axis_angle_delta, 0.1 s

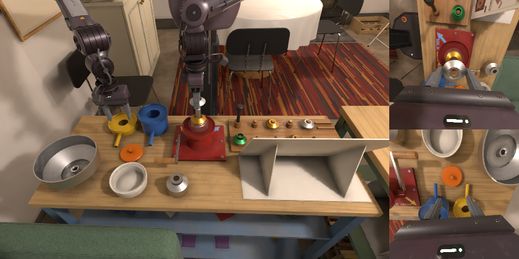R 462 -335 168, 0 0 -100, 6 -100 0, 60. L 449 -43 221, 0 0 -100, 100 -5 0, 57. Base. Camera 1072 -38 691, -71 -2 -70, 1 100 -4

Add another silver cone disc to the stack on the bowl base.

right position: 0.0 0.0 0.0
left position: 0.0 0.0 -0.4; gripper: 5.4
base: 0.0 0.0 0.0
